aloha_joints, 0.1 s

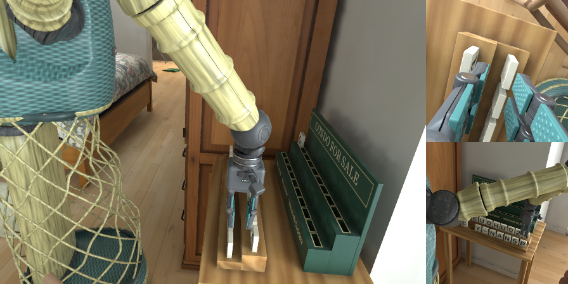R joints 137 62 3 112 97 43 -49, 567 -536 135, 0 1 -100, -98 18 0, 30. Torso joints 771. Base. Camera 405 -1099 581, 13 91 -40, 99 -12 6
[2.388, 1.079, 0.056, 1.959, 1.686, 0.749, -0.848, 0.27, 0.771, 0.000, 0.000, 0.000]

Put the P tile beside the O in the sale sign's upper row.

[2.392, 1.088, 0.027, 1.978, 1.647, 0.734, -0.822, 0.27, 0.771, 0.000, 0.000, 0.000]
